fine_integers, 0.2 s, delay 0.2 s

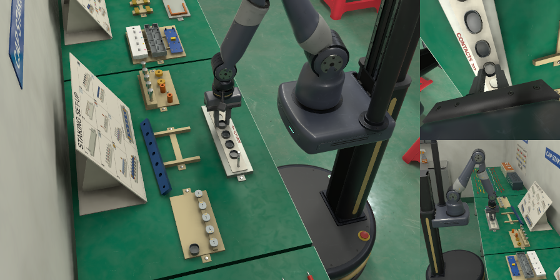R 368 -39 837, 1 0 -100, 100 -1 1, 25. Base. Camera 698 1082 1925, -18 -68 -71, -97 25 0
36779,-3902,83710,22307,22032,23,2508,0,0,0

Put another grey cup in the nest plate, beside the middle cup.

36837,-3885,83220,22300,22026,33,9,-1,2,5
